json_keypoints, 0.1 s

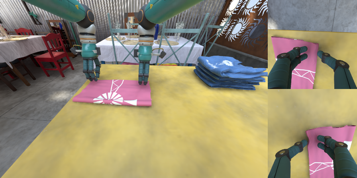R 554 -43 827, -17 3 -99, -98 9 17, 27, tips 0 -23 145, 12 21 147, -12 21 147. L 579 190 830, -18 2 -98, 98 -8 -18, 26, tips 0 22 145, 12 -21 147, -12 -21 147. Base. Head 0 38. Camera 194 0 1053, 79 0 -62, 0 -100 0
{"right": {"points": [574.2, -45.9, 944.8, 576.9, -44.7, 822.6, 531.1, -40.4, 830.6], "thumb": [0.0, -22.6, 145.2], "index": [11.5, 21.1, 146.9], "middle": [-11.5, 21.4, 146.6]}, "left": {"points": [600.7, 187.8, 948.1, 602.1, 188.1, 825.9, 556.8, 191.9, 834.1], "thumb": [0.0, 22.2, 145.2], "index": [11.5, -21.4, 146.9], "middle": [-11.5, -20.7, 146.9]}, "base": [0.0, 0.0, 0.000], "head": [0.000, 0.665]}

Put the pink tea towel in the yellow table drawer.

{"right": {"points": [575.3, -46.0, 942.2, 578.3, -44.8, 819.9, 532.0, -40.5, 827.9], "thumb": [0.0, -23.3, 145.2], "index": [11.5, 20.9, 146.4], "middle": [-11.5, 22.2, 146.1]}, "left": {"points": [601.5, 188.4, 942.7, 603.0, 188.8, 820.5, 557.5, 192.6, 828.8], "thumb": [0.0, 22.6, 145.2], "index": [11.5, -21.8, 147.0], "middle": [-11.5, -20.6, 146.9]}, "base": [-0.2, 0.0, 0.000], "head": [0.000, 0.662]}
